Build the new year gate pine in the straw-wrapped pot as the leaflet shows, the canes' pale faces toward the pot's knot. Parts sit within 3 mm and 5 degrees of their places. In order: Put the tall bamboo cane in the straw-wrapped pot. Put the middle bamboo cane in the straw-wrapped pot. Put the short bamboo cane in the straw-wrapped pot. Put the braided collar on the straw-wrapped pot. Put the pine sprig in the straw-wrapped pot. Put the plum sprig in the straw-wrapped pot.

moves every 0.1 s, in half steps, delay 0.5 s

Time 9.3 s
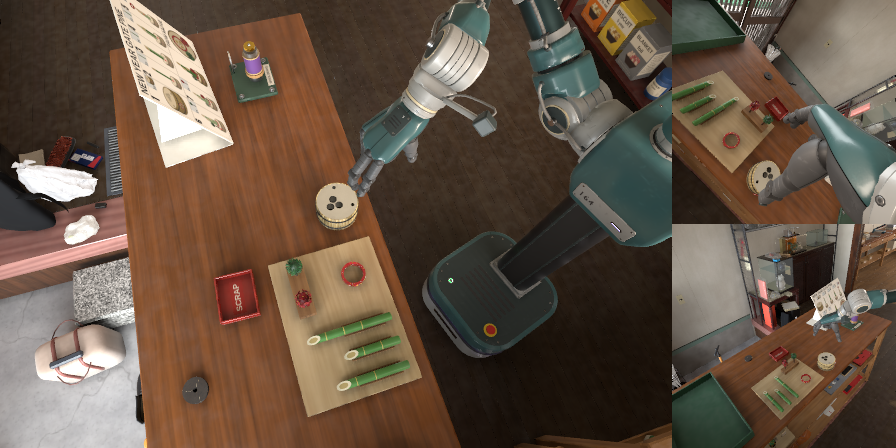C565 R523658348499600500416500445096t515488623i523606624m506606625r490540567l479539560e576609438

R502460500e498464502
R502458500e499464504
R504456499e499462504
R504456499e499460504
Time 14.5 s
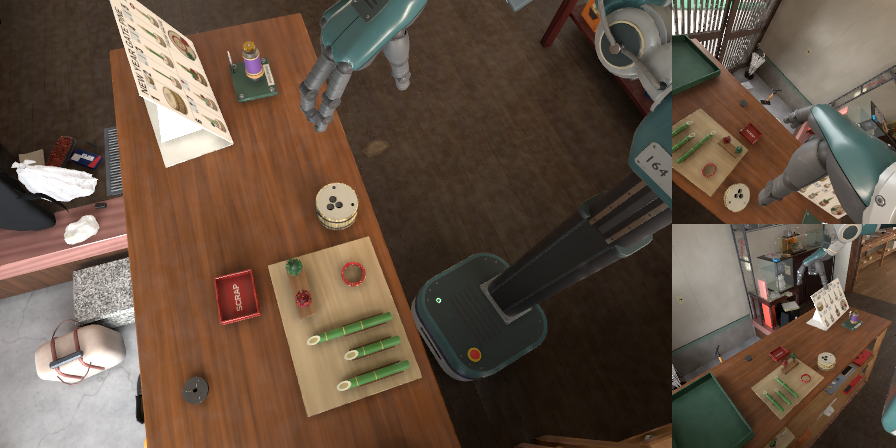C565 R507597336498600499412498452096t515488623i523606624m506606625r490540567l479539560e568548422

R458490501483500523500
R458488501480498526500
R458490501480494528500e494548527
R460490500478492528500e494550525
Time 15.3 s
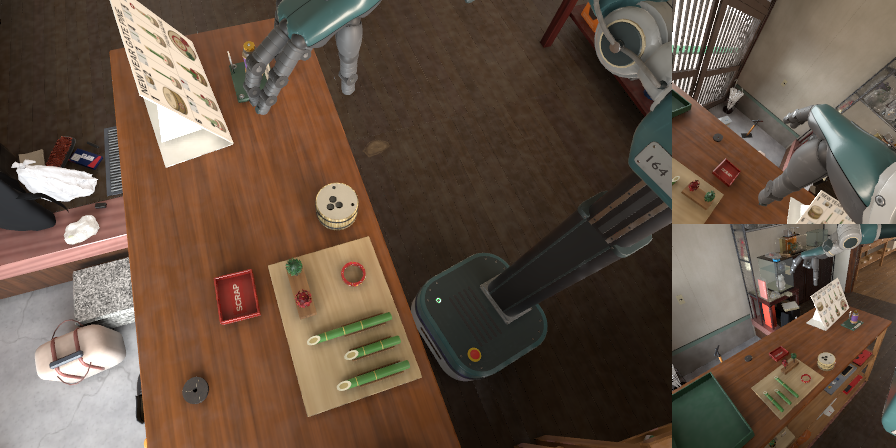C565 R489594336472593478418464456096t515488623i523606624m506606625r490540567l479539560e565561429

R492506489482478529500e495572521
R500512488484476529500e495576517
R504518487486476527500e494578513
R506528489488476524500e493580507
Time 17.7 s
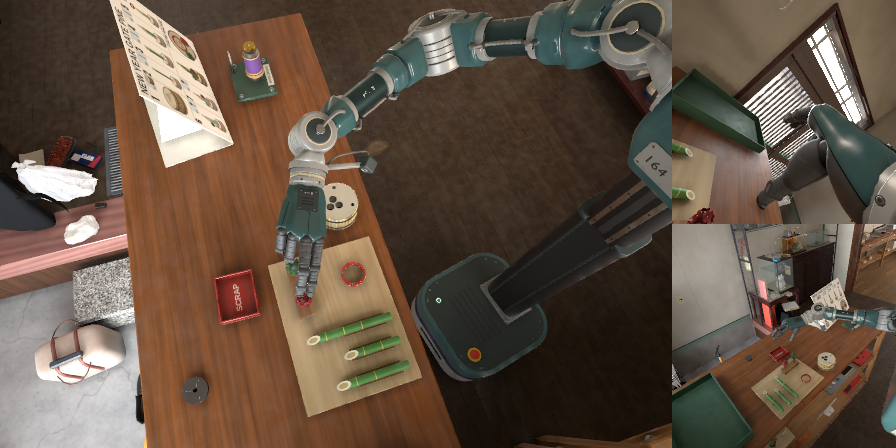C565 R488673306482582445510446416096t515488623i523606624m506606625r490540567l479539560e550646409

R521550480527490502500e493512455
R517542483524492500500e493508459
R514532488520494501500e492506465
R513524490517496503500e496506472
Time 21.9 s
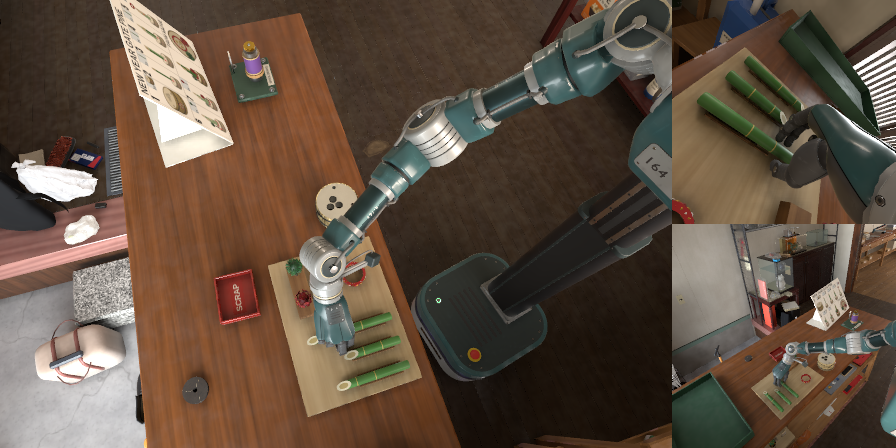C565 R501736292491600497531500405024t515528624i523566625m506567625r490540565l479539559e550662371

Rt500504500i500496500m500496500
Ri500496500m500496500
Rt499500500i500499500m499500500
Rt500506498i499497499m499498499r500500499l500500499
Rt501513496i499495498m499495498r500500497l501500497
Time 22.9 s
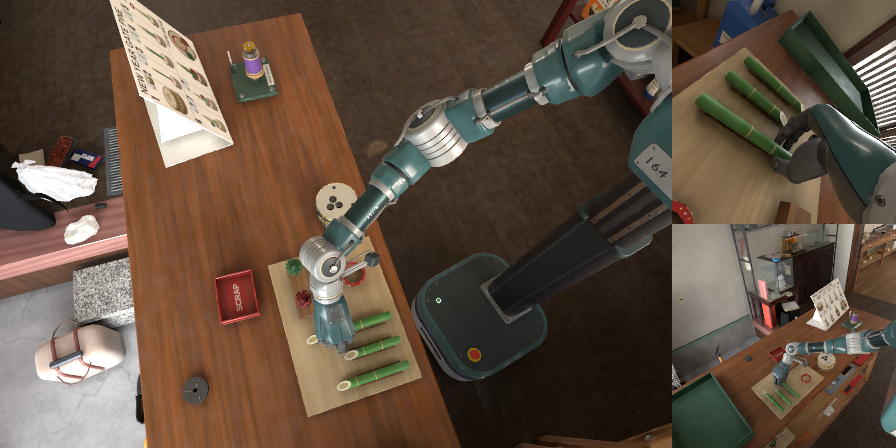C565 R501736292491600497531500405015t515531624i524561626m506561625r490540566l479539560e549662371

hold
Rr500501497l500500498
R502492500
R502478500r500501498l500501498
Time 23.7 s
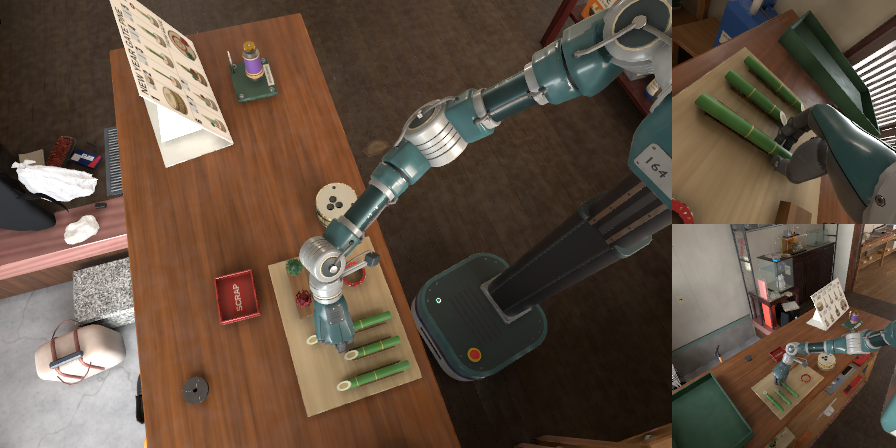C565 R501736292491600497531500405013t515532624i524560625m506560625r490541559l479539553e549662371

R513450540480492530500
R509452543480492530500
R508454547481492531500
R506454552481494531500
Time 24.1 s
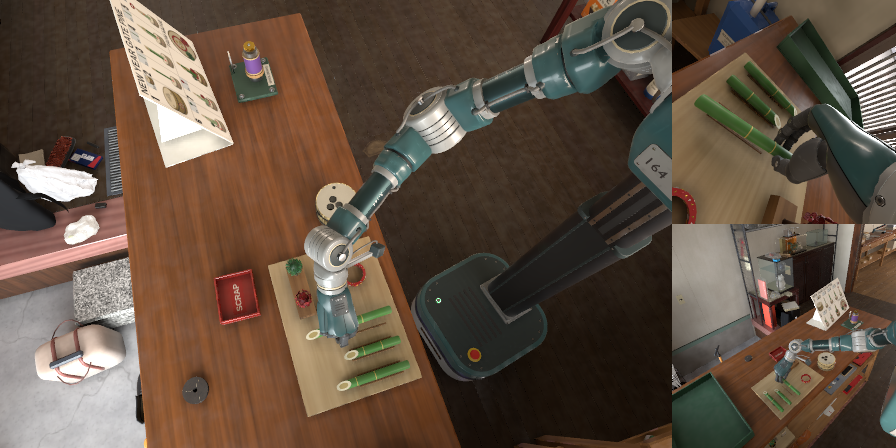C565 R502729295482598491534498406013t515532624i524560625m506560625r490542557l479540552e550662379

R507454556483494531500
R505456558483492531500e543478568
R502458561481492531500
R500460563480494530500
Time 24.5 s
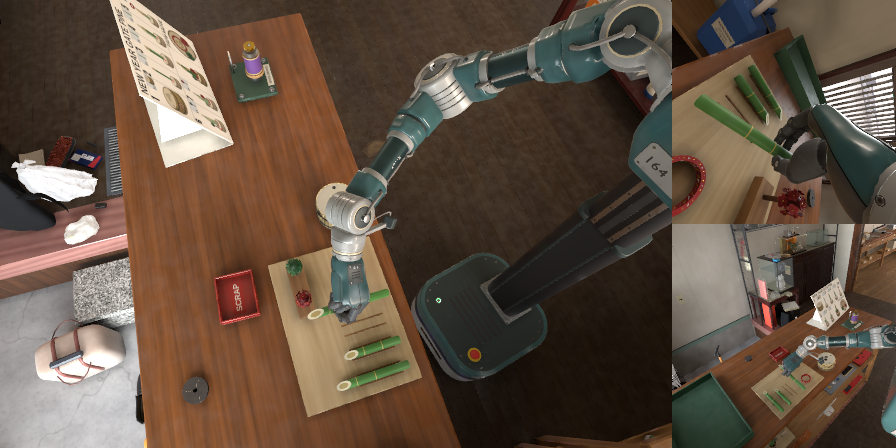C565 R503718304461589476541493409013t515532624i524560625m506560625r490542556l478541551e557660398

R498462563482494529500
R496464565483492531500
R497466567481492533500
R495468572481494533500
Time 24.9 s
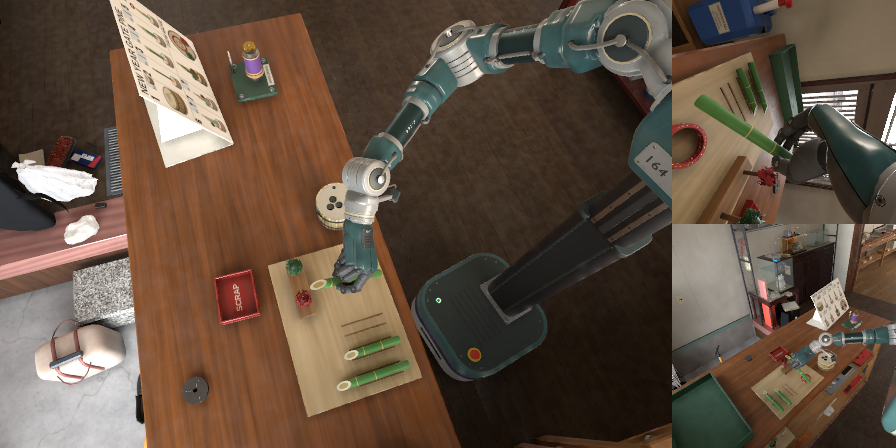C565 R503706317442571460548491413013t515532624i524560625m506560625r490542556l478541551e568654417

R494472574481496531500
R494476576483494531500
R494482576483494531500
R494486578481496531500
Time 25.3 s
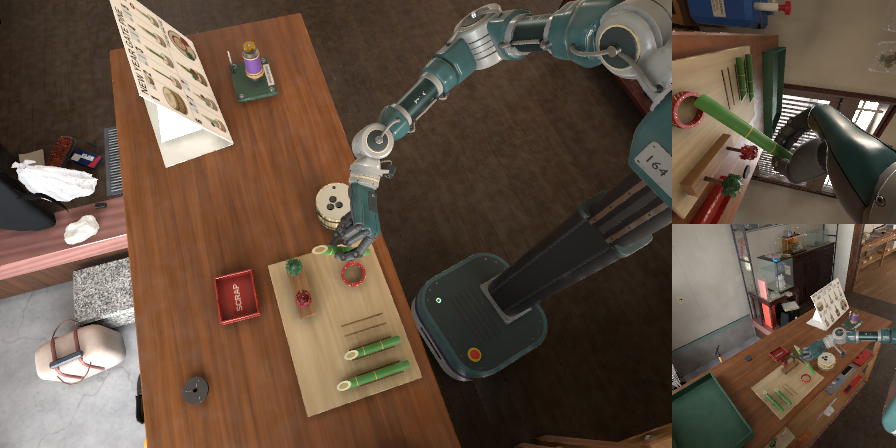C565 R502699329432553449555491417013t515532624i524560625m506560625r490542556l478541551e578654424

R492492578481496531500
R493498580481494531500
R491506572482494529500
R491512558486496525500
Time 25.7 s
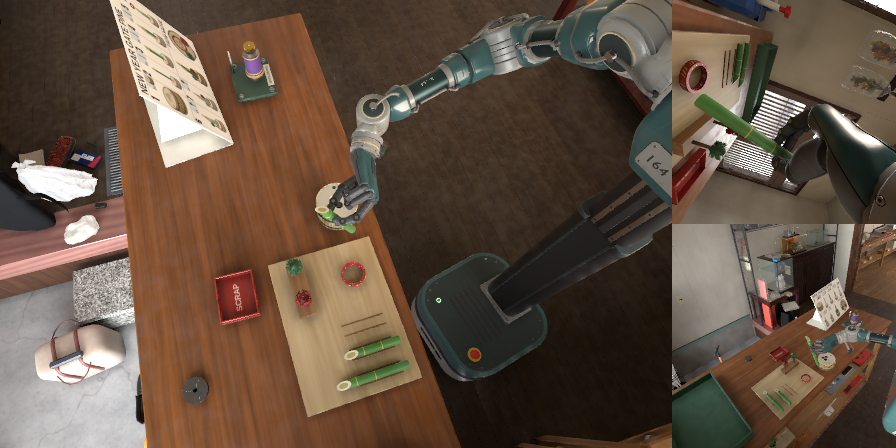C565 R500691347425525440561494421013t515532624i524560625m506560625r490542556l478541551e594660424

R494514537489498518500
R499512516
R502508502
R504504497
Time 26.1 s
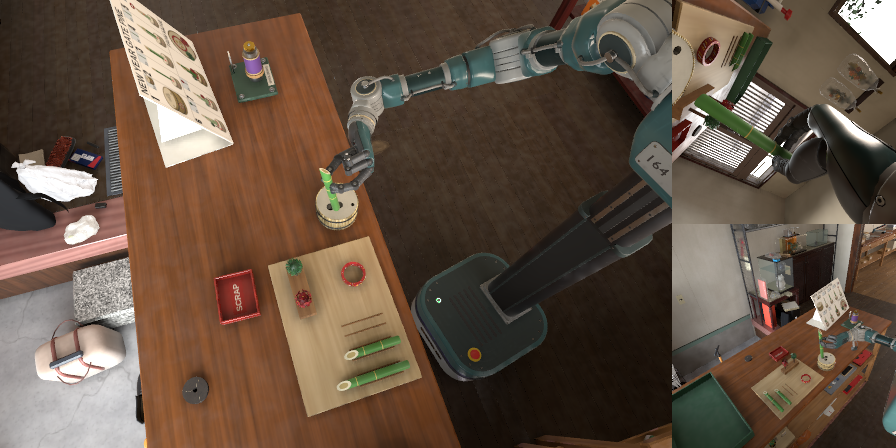C565 R498689362424502435565497424013t515532624i524560625m506560625r490542556l478541551e597663420

R504502497
hold
hold
hold
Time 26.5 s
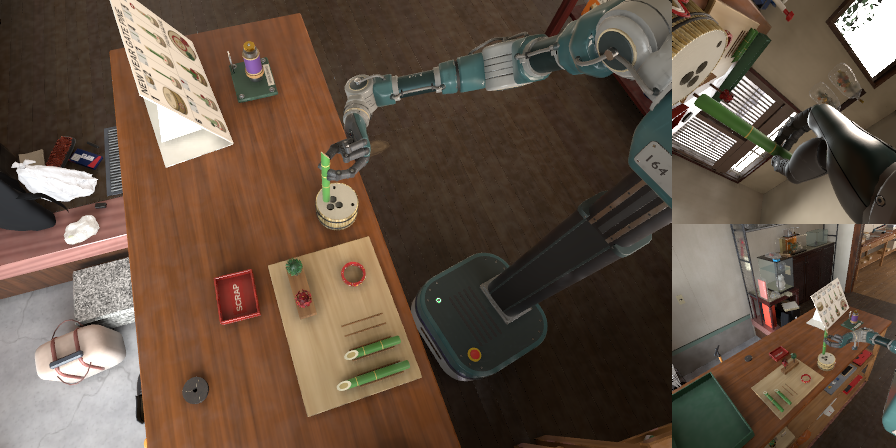C565 R497691369425490434566499425013t515532624i524560625m506560625r490542556l478541551e593665417

R510506486502500500500
R517514477504500499500e511510490
R513514482
R507508493
R502506500
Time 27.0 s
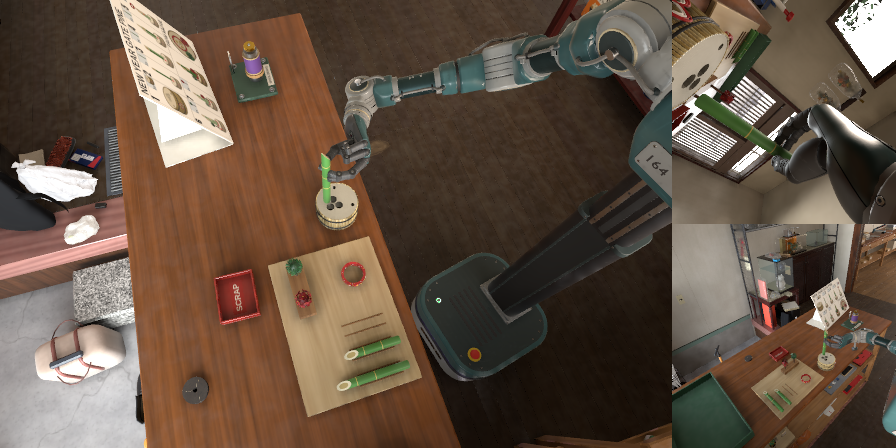C565 R497692369425490434566499425013t515532624i524560625m506560625r490542556l478541551e593666417

R502504500
R502504498
R504506497
R502508500
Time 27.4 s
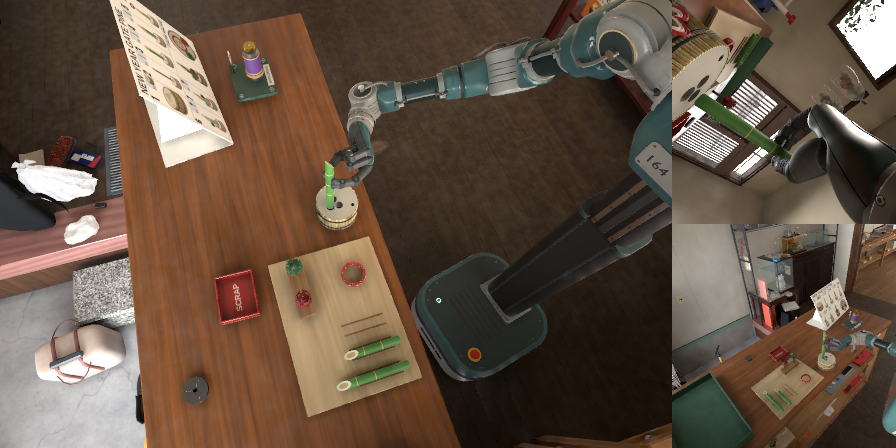C565 R499694365425492434566500425013t515532624i524560625m506560625r490542556l478541551e595667415

R502508500
hold
Ri498491497r499501499
hold
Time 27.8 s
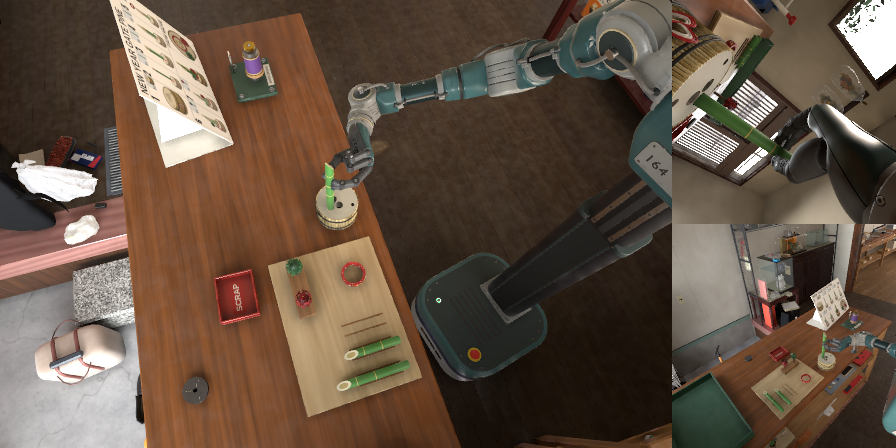C565 R499696365425492434566500425013t515532624i524560625m506560625r490542556l478541551e595667415

hold
R502508500500496500500
R502518500500492500500
R500520498
R500518498
R504516497
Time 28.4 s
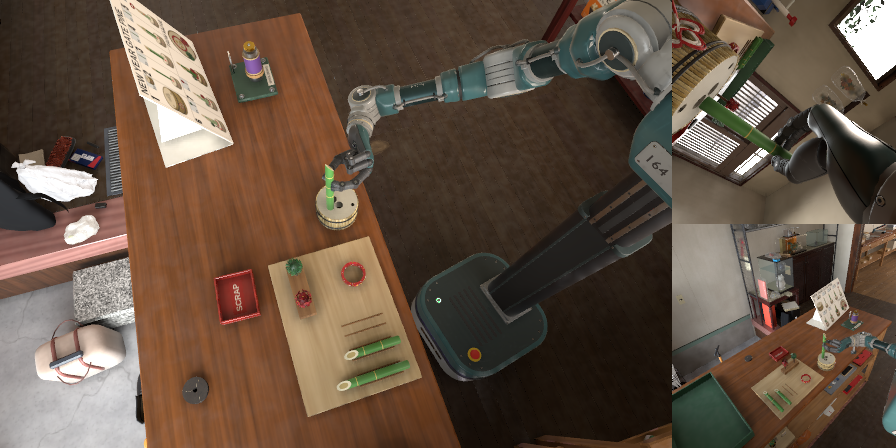C565 R499697365425492434566500425013t515532624i524560625m506560625r490543556l478541551e594668414

R504512499t501511497i499494498m500495498
Rt500504499i500498499m500498499
Rt500499500i500501500m500501500
Rt500499500i500501500
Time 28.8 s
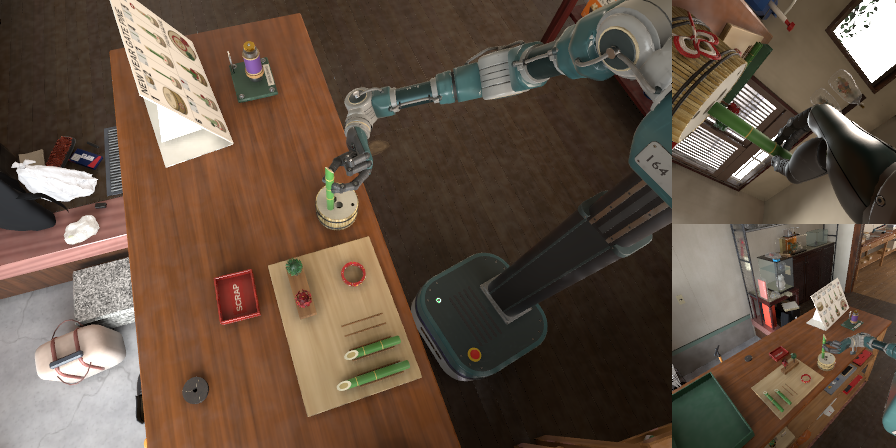C565 R499700366428491432569500427013t515532624i523560625m506560625r490543556l478541551e591668413

Rt500498500i500502500m500502500
Rt500498500i500502500m500503500
Rt500495500i500506500m500506500r500499501l500499501
Rt500496500i500506500r500499502l501498503
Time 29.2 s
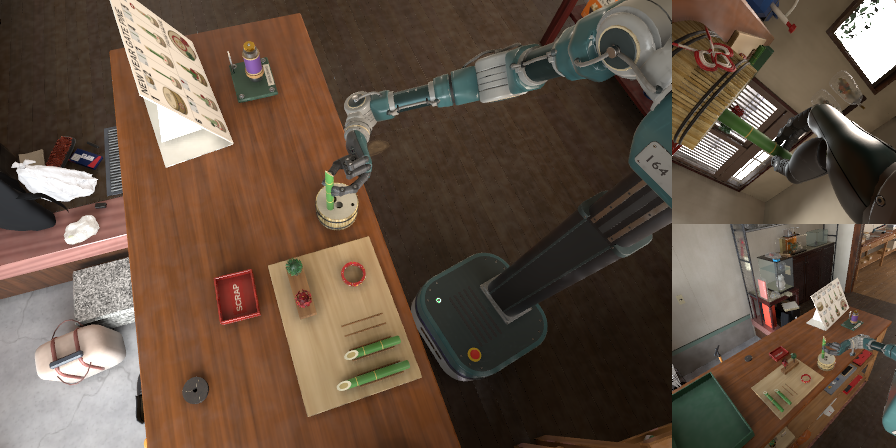C565 R499703366428491432569500427013t515532624i523560625m507560625r490543556l478541551e590668412

Rr500498506l501498505
Rr500499504
Rm500501500
Rr500498503l500500502
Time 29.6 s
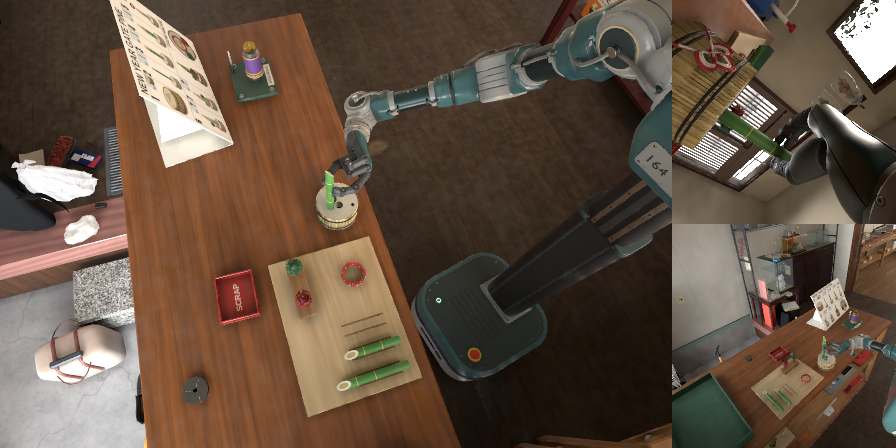C565 R499703366428492432569500427021t515528624i524564625m506564625r490543556l478541551e590668412

Rr500498503
Rr500499503l500500502
Rr500500502l501500502
hold
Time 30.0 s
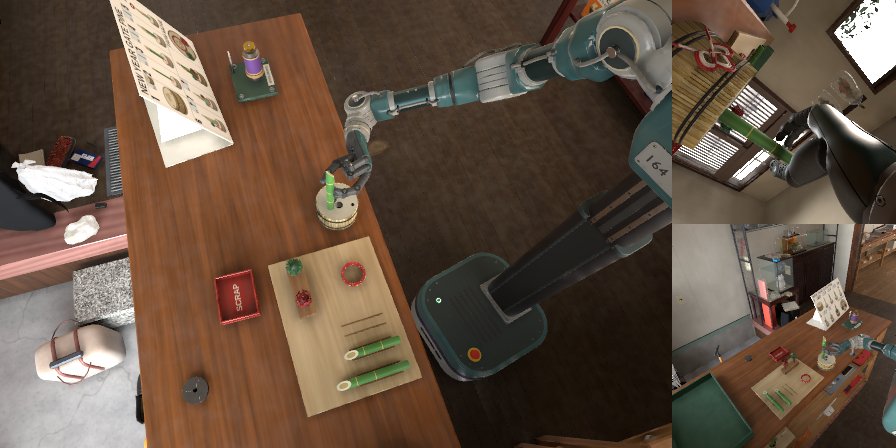C565 R499703366428492432569500427027t515526624i524568625m506568625r490541561l479539556e590668412

R509500505r500501501
R516500512r500501501l500500501
R526500520
R534502521502500500500t500498500i500502500m500502500
R554506497510500486500
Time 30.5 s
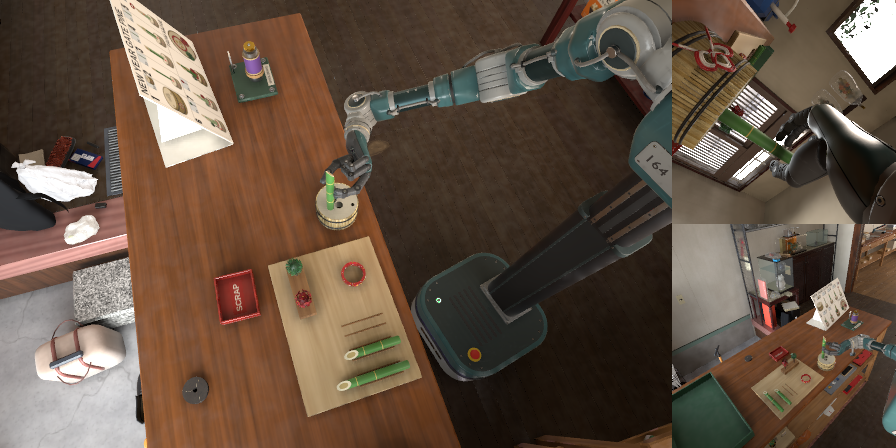C565 R499703366428492432569500427028t515526624i524568625m506568625r490539565l479539559e590668412

R567510465516500475500
R560514434519502469500
R541518414519504469500
R521520403519506469500e509498503
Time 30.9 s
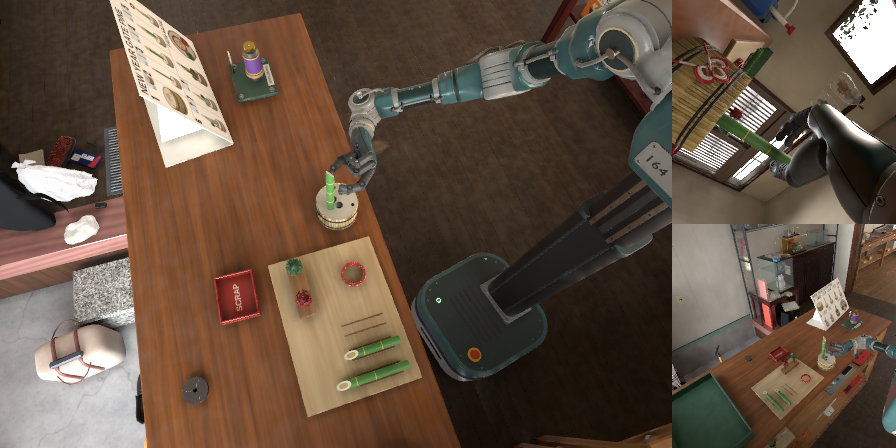C565 R503703369428492431569500427029t515525624i524569625m506569625r490540566l478539560e594668414

R506520398519506467500e484502499
R495518393519506467500e459500499
R491516394519506467500e437496498
R487516395519506469500e418494493
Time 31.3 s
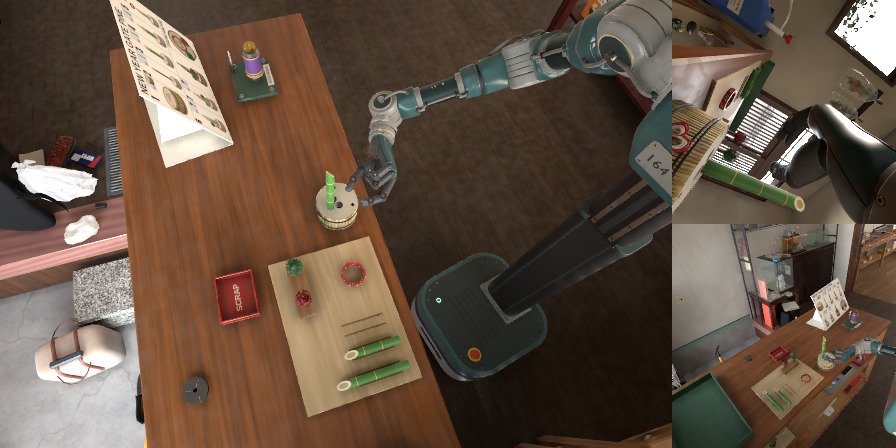C565 R514707360427514433567496426032t515524624i524570625m507570625r490540566l478539560e605665419

R485516395521506468500e404494485
R483514397521508466500e399492474
R484512401519508469500e398494460
R485512405519508469500e408500444
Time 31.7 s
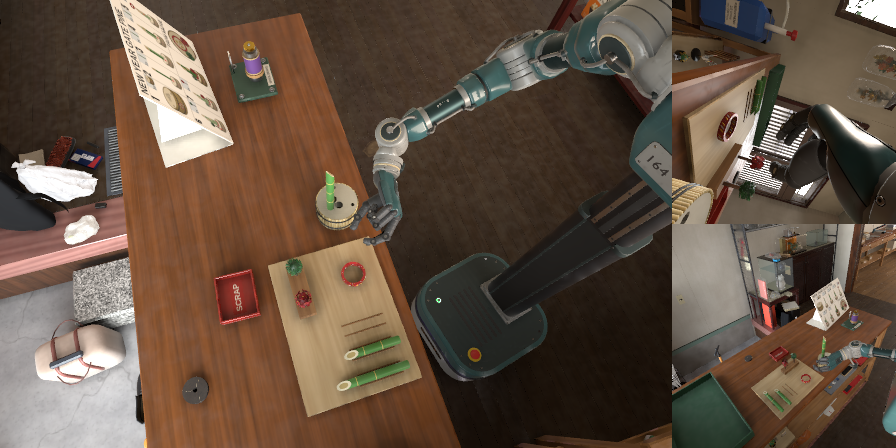C565 R515712338431540440562491422032t515524624i524570625m507570625r490540566l478539560e602665419

R487512407521508468500e419508428
R489512409521508468500
R494514412521508468500
R496514415521510468500
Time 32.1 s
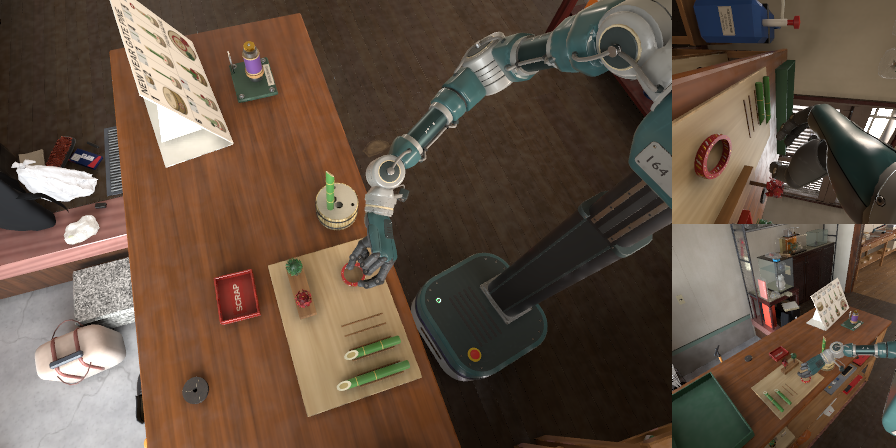C565 R512717314441566453554489417032t515524624i524570625m507570625r490540566l478539560e578664413

R497514419519510469500
R500514423519510469500
R500514425519508469500
R502512427519508469500
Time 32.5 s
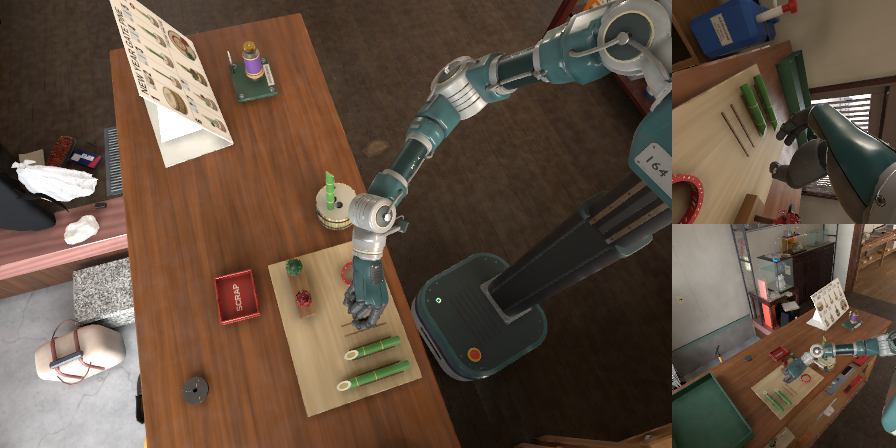C565 R510721298454582466547490412032t515524624i524570625m506570625r490540566l478539560e567665401

R501512431520510470500
R503512441518508475500
R503508455515506479500
R504506475508504489500
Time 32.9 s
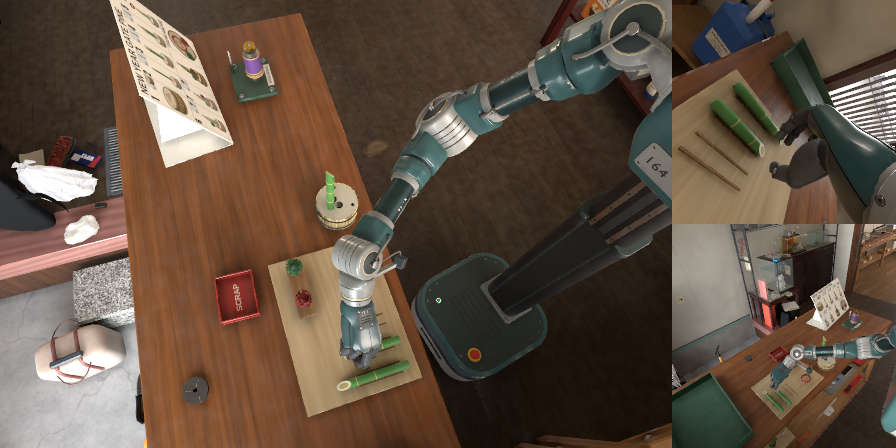C565 R510725281474595482538494408032t515524624i524570625m507570625r490540566l478539560e557667380

R503506491
hold
hold
hold
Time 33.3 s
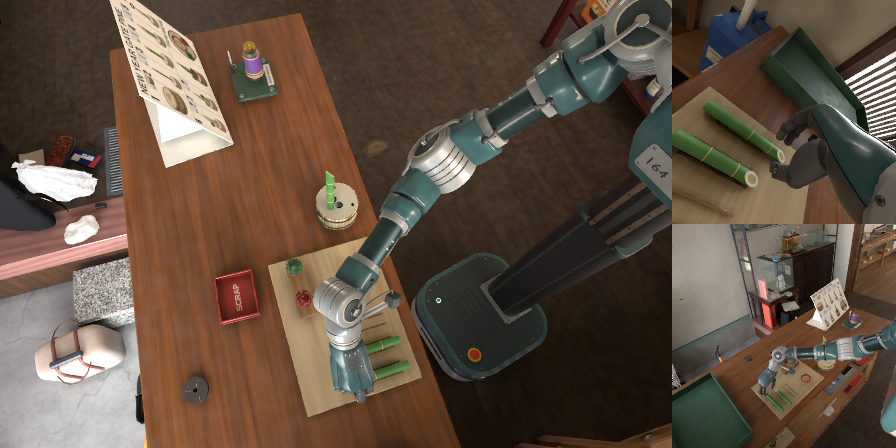C565 R510728268494600497532499405032t515524624i524570625m506570625r490540566l478539560e551663357

R502510500500498500500
R502522500
R502528500
R502526500t500503500i500497500m500498500
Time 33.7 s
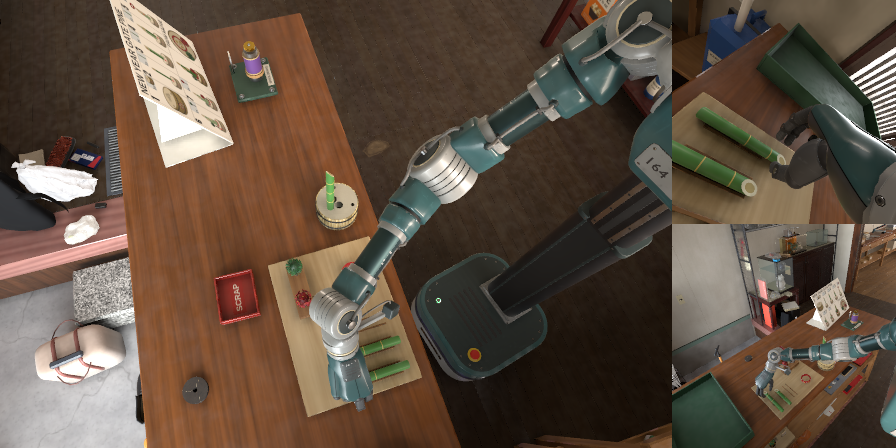C565 R510729266497600499531500405032t515524624i524570625m507570625r490540566l478539560e550662351

R502518500i500499500m500499500
R502510500t501508498i500496499m500497499r500500499l500500498
R504504499t500501500i500499500m499500500r500500501l501500500
Rt501505499i500497499m500497499r500500499l501500499
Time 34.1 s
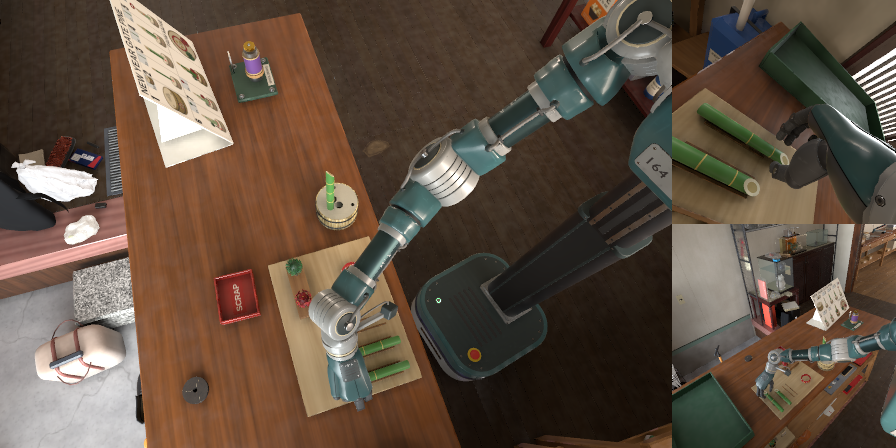C565 R510732266497600499531500405032t515524624i524570625m506570625r490540566l478539560e551661349

Rt500498501i500500501m500499501r500500501l500500501
Rt500502501i500496501m500496501
Rt500502501l500500501
Rt500504500i500494500m500495500
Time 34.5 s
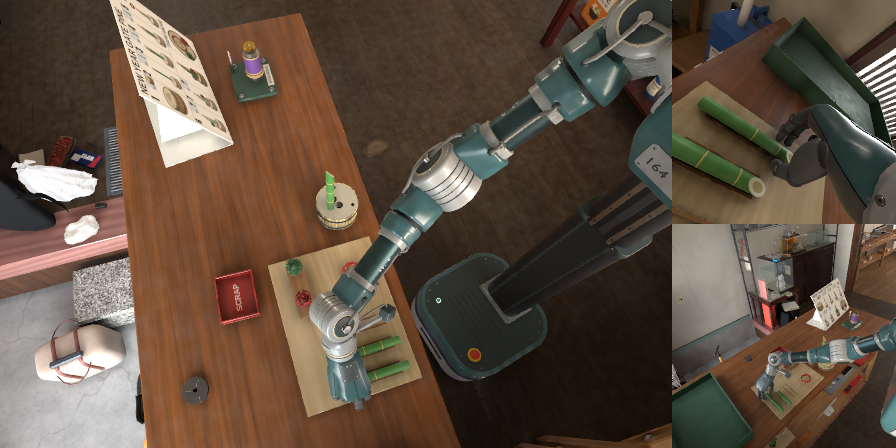C565 R510736266497600499531500405023t515529623i524567625m506568625r490540565l479539559e551661347

Rt500505500i500498499m500494500
Rt500505500m500494500
Rt500501499i500497499m500499499
Rt500506498i499494499m500497498r500500499l500500499
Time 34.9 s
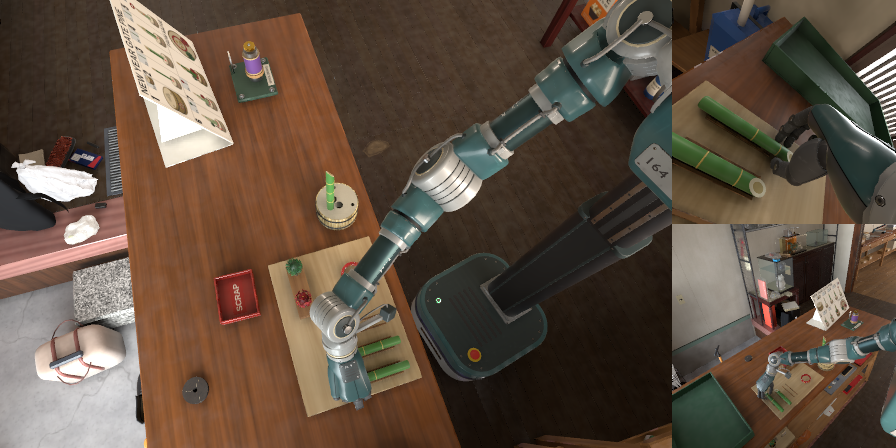C565 R510736266497600499531500405020t515530625i524565626m506565626r490540566l478539560e551661347

Rt501512495i499491498m500494496r500500497l501500497
Rt501516495i499491498m500493497
Rr500500497l501501497
Rr500500497l501500497
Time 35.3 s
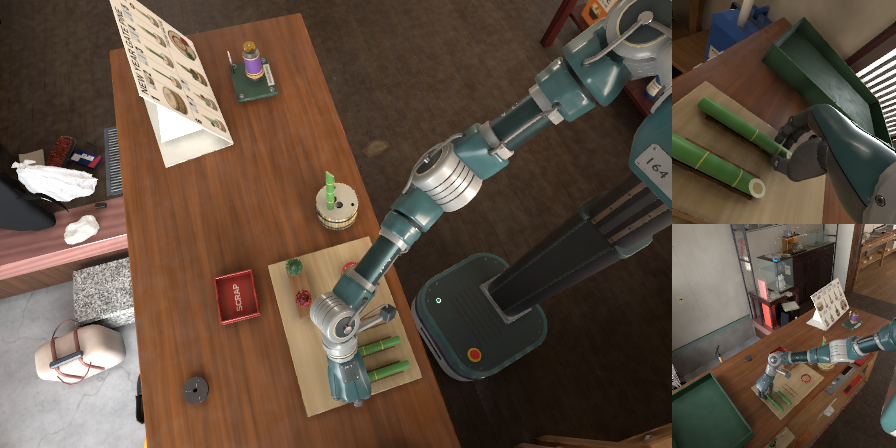C565 R510736266497600499531500405015t515532625i524563625m506562626r490540566l479539560e551661347

Rm499493497r500500497
Rr500500497l500500498
hold
R502498502r500501497l500500498
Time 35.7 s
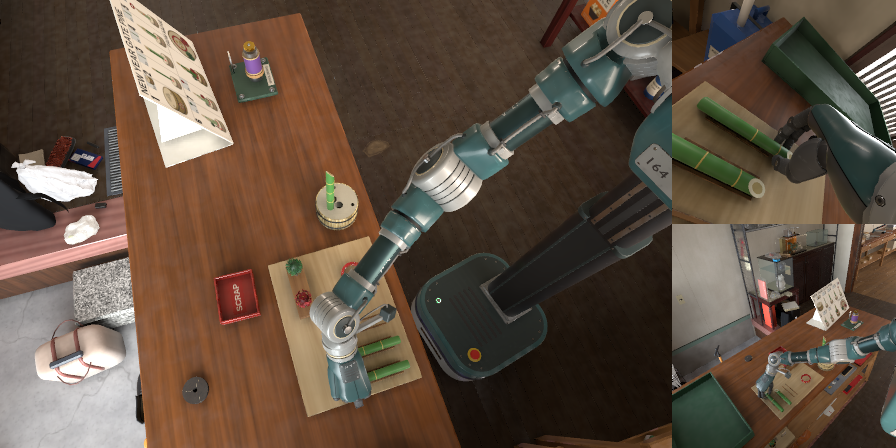C565 R510736266497600499531500405013t515533624i524561626m507561625r490540563l479539557e551661347

R502488502
R503472504498498502500i498491497r500501498l500501498
R503448516490494512500
R501432532481492521500t502514495r500501499
R502428548476490526500
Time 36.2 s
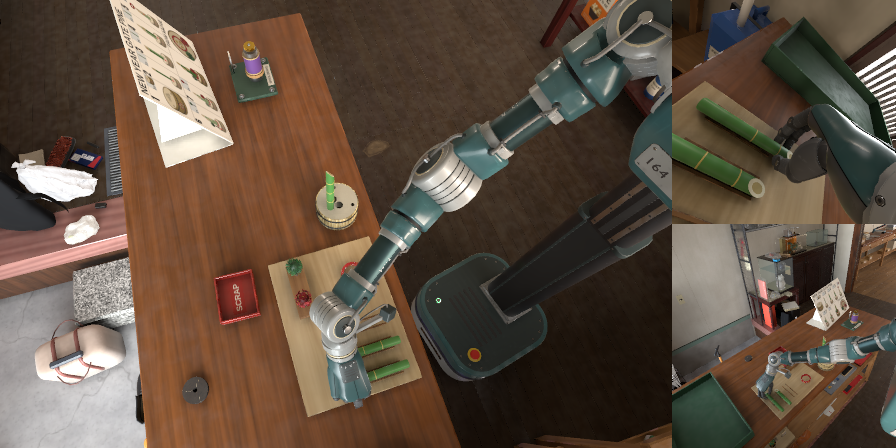C565 R510736266497600499531500405013t515534624i524561626m506561625r490540560l479540554e551661347

R505432558474490527500r499501499l500501499
R507436566476490528500
R506440574476490528500
R507446580476490528500r500501499
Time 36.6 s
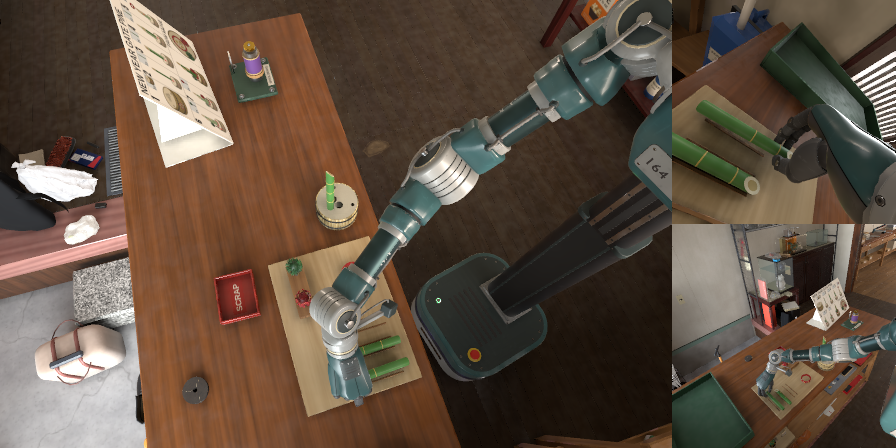C565 R510730267494600496533498406013t515533624i524561626m506561625r490541557l479540552e551663353

R508452586479492530500
R509454590479492530500e548482606
R509458594479492530500
R510464598479492532500
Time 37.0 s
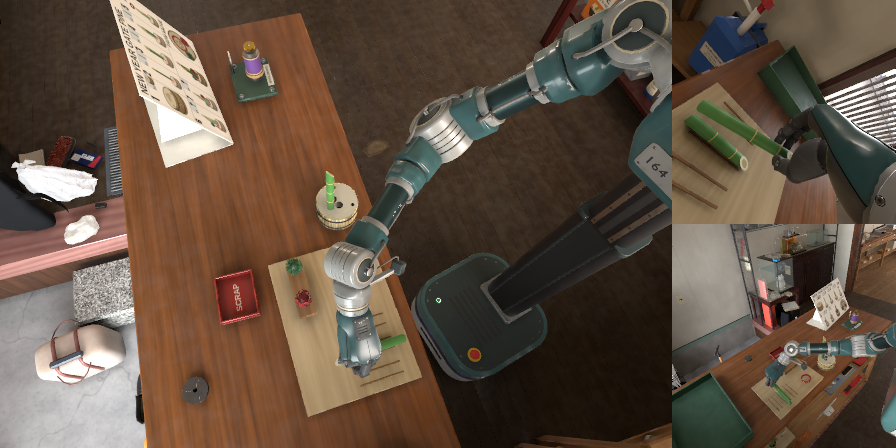C565 R510716279475594478541490410013t515533624i524561626m506561625r490542556l478541551e554665378

R510466600479494532500
R508470600479494532500
R508472602479494534500e590490556
R506476602481496533500e601504538
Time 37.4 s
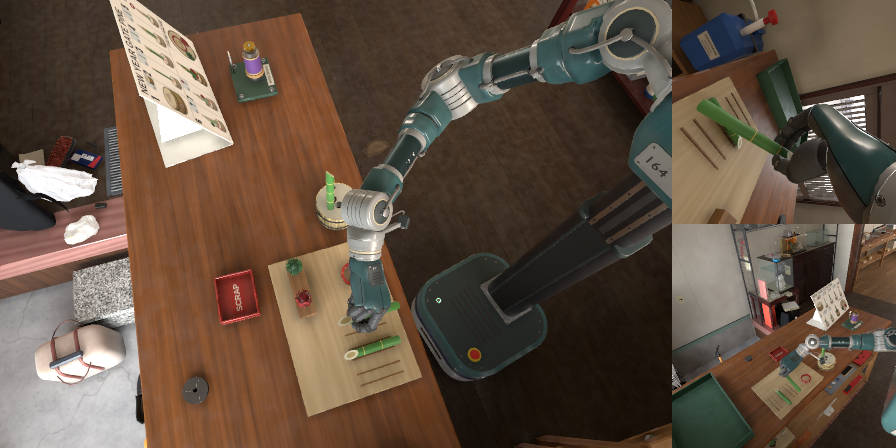C565 R511704299456580459551484416013t515533624i524561626m506561625r490543556l478541551e565661407

R507480604481496533500
R505484603481496533500
R500486601481498533500
R494492598481498533500
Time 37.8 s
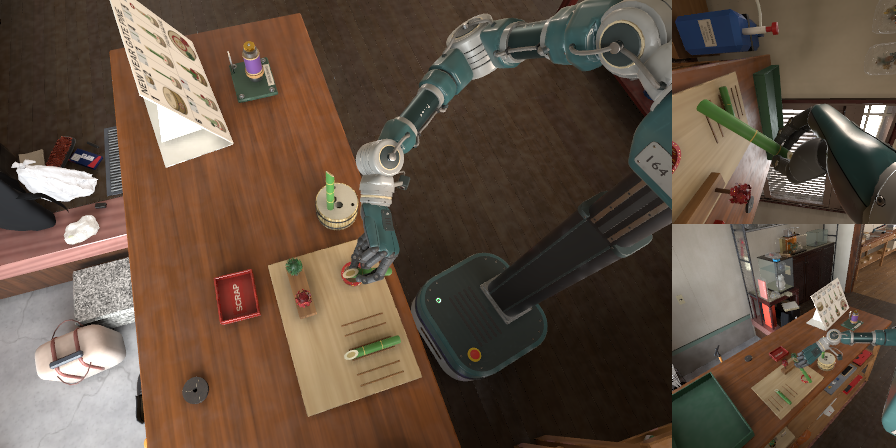C565 R512697317444563446559484421013t515533624i524561626m506561625r490543556l478541551e576656421

R489498593481498533500
R482504586481500535500
R474510577481500533500
R469516560484500529500
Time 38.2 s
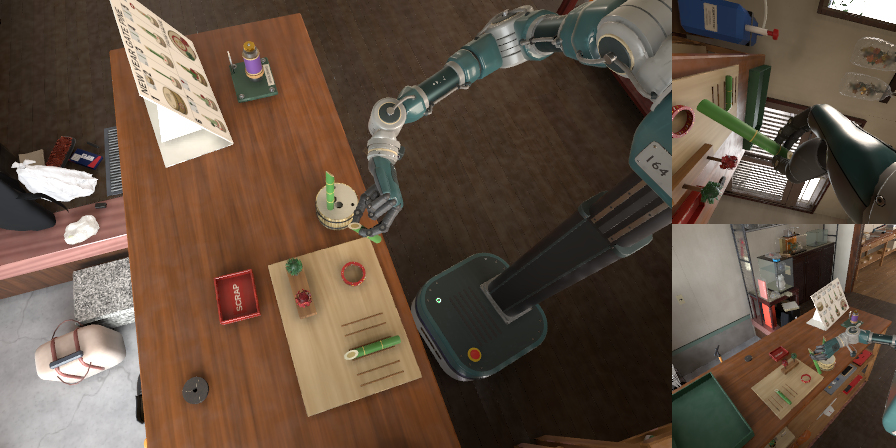C565 R514691338435540436565488425013t515533624i524561626m506561625r490543556l478541551e596657427

R470518541488500524500
R481514519
R495510505
R502504500500500502500
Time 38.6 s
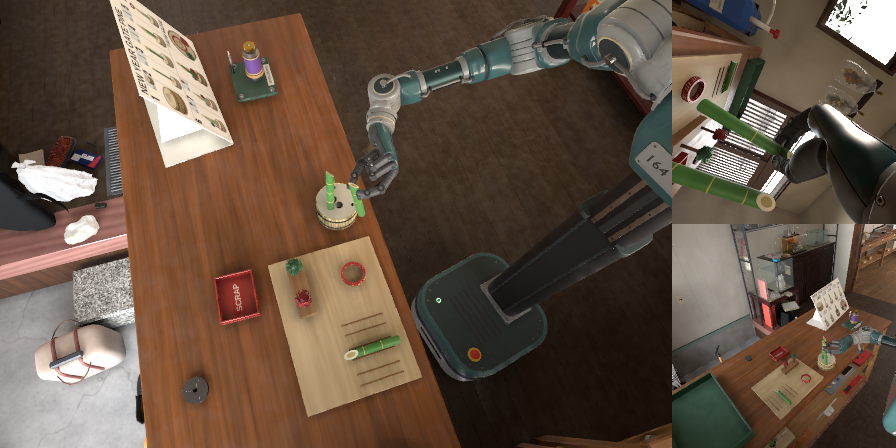C565 R511689358429514431569494428013t515533624i524561626m506561625r490543556l478541551e605661424

R504502499
R502502500500502500500
hold
hold
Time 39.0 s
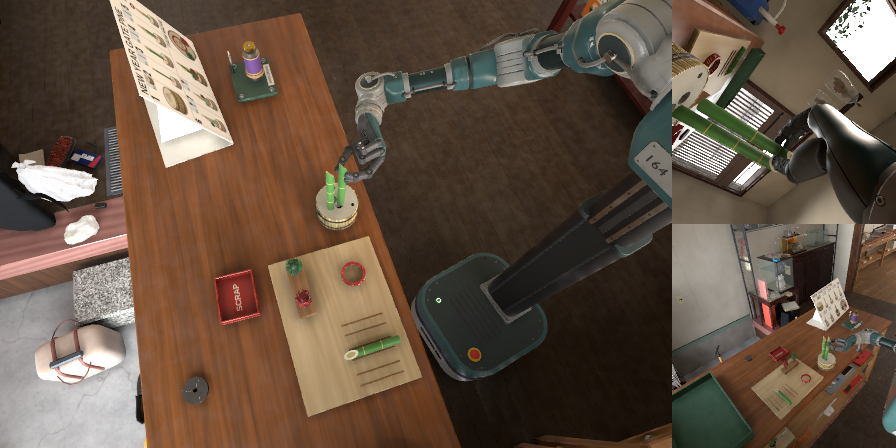C565 R505692368429496430570499429013t515533624i524561626m506561625r490543556l478541551e599665419

R502498498
hold
hold
hold
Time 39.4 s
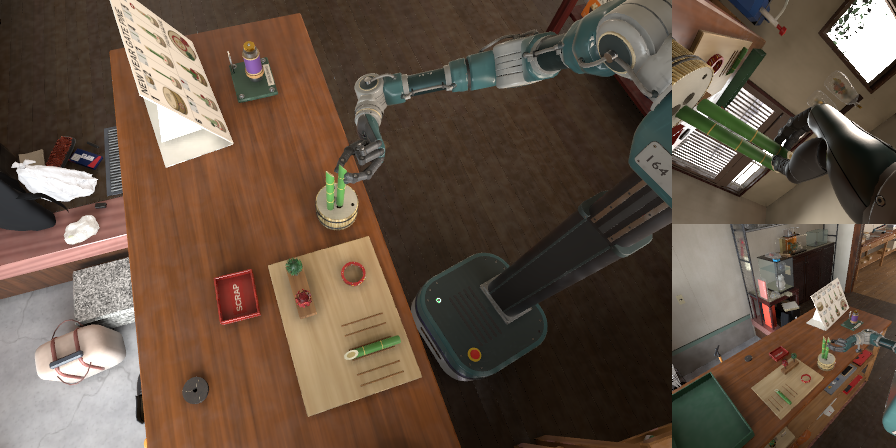C565 R505693368429495430570499429013t515533624i524561626m506561625r490543556l478541551e599665418

hold
R502498498
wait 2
R497506496504498497500
R493512495505498495500
R495512497506500497500
R500508498
R504504497
R504504497
R502508498
